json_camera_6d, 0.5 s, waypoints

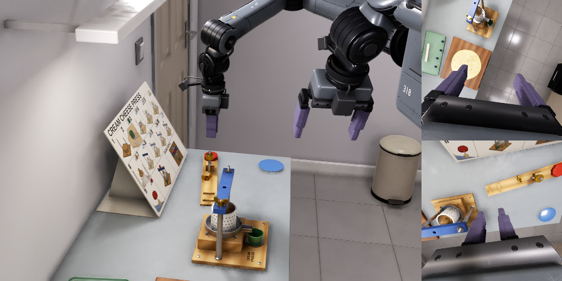R 4 -29 1570, -2 90 43, 13 -42 90, 28. L 211 -20 977, -9 69 72, 100 4 8, 94. Base. Camera 907, 3 -90 -44
{"right": {"position": [0.004, -0.029, 1.570], "rotation": [-0.991, -0.075, 0.108, 0.130, -0.423, 0.897], "gripper": 0.028}, "left": {"position": [0.211, -0.020, 0.977], "rotation": [-0.025, -0.725, 0.688, 0.996, 0.041, 0.080], "gripper": 0.094}, "base": [0.000, 0.000, 0.000]}

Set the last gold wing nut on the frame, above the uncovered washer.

{"right": {"position": [-0.009, 0.061, 1.747], "rotation": [-0.952, 0.109, -0.287, -0.305, -0.417, 0.856], "gripper": 0.028}, "left": {"position": [0.211, -0.020, 0.977], "rotation": [-0.025, -0.725, 0.688, 0.996, 0.041, 0.080], "gripper": 0.094}, "base": [0.000, 0.000, 0.000]}
